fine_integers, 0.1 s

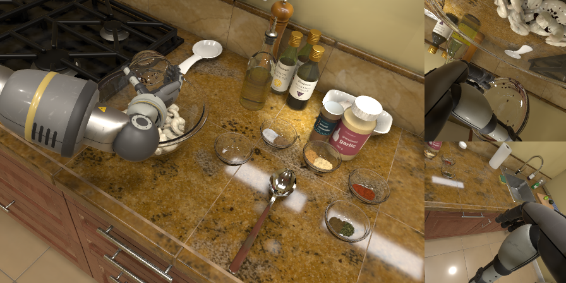R 361 57 1335, 0 0 -100, 100 0 0, 81, tips 13 -10 103, 18 89 104, 3 90 105, -11 90 102, -24 88 86. L 483 658 1088, -20 97 12, -88 -23 41, 81, tips 13 10 103, 18 -88 105, 3 -84 105, -10 -81 102, -23 -80 89. Camera 419 105 1522, 25 62 -74, 96 -24 13
36089,5742,133486,-22203,-22220,6,8060,1252,-1034,10329,1776,8898,10428,330,8962,10528,-1056,8989,10218,-2367,8784,8577,48290,65812,108752,-10773,13518,17410,8060,1258,1028,10331,1764,-8764,10470,344,-8408,10527,-1048,-8125,10211,-2325,-7994,8942

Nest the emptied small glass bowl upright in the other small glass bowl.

36090,5729,133487,-22206,-22214,2,8060,1252,-1034,10329,1776,8898,10428,329,8961,10528,-1056,8989,10218,-2367,8783,8577,48286,65844,108808,-10774,13517,17408,6846,1265,-1629,10763,1627,-7586,10797,345,-7608,10527,-1035,-7729,10249,-2335,-7995,8941
